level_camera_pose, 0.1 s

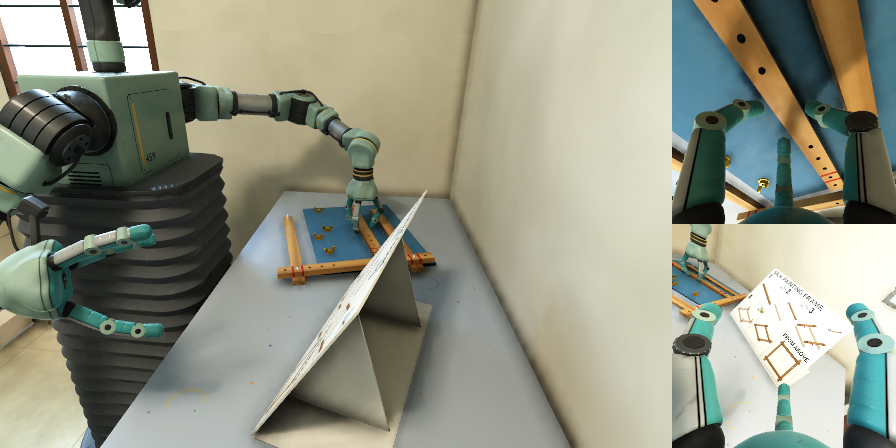R -246 256 427, 91 7 41, 41 4 -91, 142, tips 0 -82 147, 71 41 147, -71 41 147. L 83 468 1053, 0 100 0, 98 0 18, 54, tips 0 36 147, 30 -17 147, -30 -18 147. Base. Camera 500, 1 41 91, 100 -1 0
R439564357591507541541504409142t500500500i500500500m500500500 L521617513500600500598500518054t500500500i500500500m500500500 B500500500

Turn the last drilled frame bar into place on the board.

L521619513500600500598500518055t500501499
